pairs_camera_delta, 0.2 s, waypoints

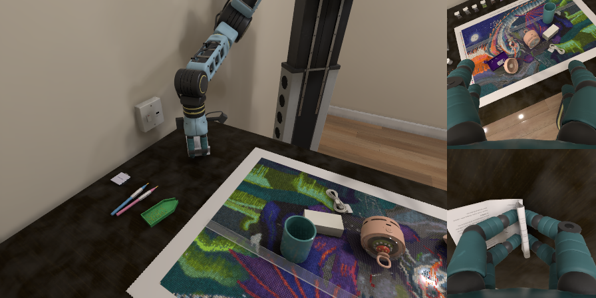R -78 11 729, 2 81 58, 15 57 -81, 0, tips 19 -9 129, 19 5 127, -19 8 128, -19 -7 128. L 529 -131 412, -55 84 -1, -56 -36 74, 112, tips 19 66 131, 19 -66 131, -19 -66 131, -19 66 131. Camera 444, -1 -82 -58

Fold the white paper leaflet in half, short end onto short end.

R: position x=+0 y=-14 z=-15 rotation rx=+0.0 ry=+0.0 rz=+0.1 grip=+44 thumb thumb_x=+0 thumb_y=-30 thumb_z=+3 index index_x=+0 index_y=+32 index_z=+5 middle middle_x=+0 middle_y=+30 middle_z=+4 ring ring_x=+0 ring_y=-31 ring_z=+4 | L: position x=+0 y=+0 z=+0 rotation rx=-0.1 ry=+0.0 rz=+0.0
